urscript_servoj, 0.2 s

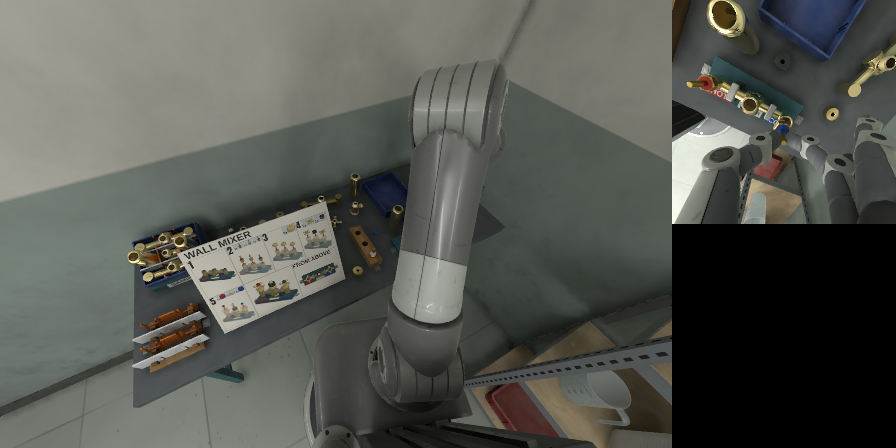R joints 5 33 -37 105 12 55 -25, 518 -309 156, 5 -4 -100, 72 -69 7, 3, tips 0 -15 175, 30 103 173, 0 11 177, -30 96 176. Torso joints 809. Camera 13 146 819, 59 -7 -80, -13 -99 0
servoj([0.0832, 0.5742, -0.6461, 1.8255, 0.2075, 0.9583, -0.4360])
rq_move(251)
set_thumb([0.000, -0.015, 0.175])
set_index([0.030, 0.103, 0.173])
set_middle([0.000, 0.011, 0.177])
set_ring([-0.030, 0.096, 0.176])
set_torso([0.809])

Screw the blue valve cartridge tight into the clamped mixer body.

servoj([0.1077, 0.5961, -0.6357, 1.8008, 0.2075, 0.9629, -0.4604])
rq_move(255)
set_thumb([0.000, 0.002, 0.167])
set_index([0.030, 0.108, 0.170])
set_middle([0.000, -0.015, 0.163])
